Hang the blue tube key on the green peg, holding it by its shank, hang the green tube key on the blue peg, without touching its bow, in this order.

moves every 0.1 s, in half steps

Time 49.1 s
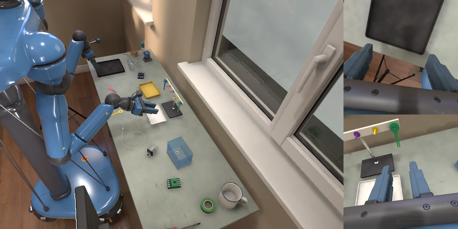C546 R491714461583546531535500406032e392715387 L382728575513594532550521416094e351718495

hold
hold
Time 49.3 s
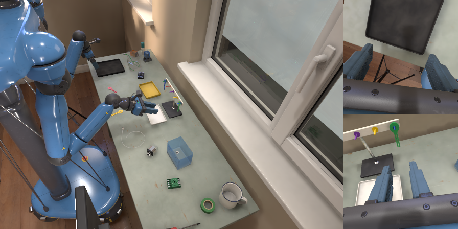C546 R491714461583546531535500406032e392715387 L382728575513594532550521416094e351718495

hold
hold
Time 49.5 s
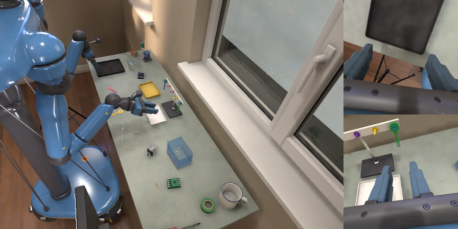C546 R491714461583546531535500406032e392715387 L382728575513594532550521416094e351718495

hold
hold
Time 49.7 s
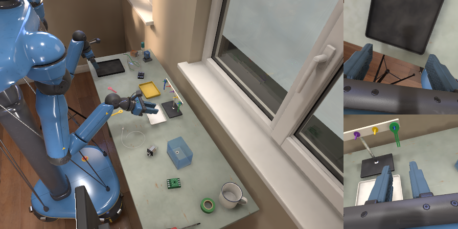C546 R491714461583546531535500406032e392715387 L382728575513594532550521416094e351718495

hold
hold
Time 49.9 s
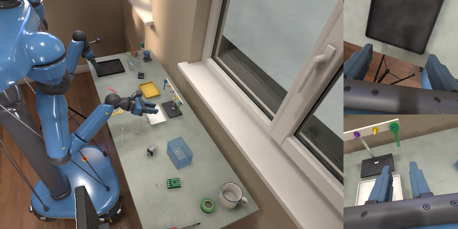C546 R491714461583546531535500406032e392715387 L382728575513594532550521416094e351718495

done
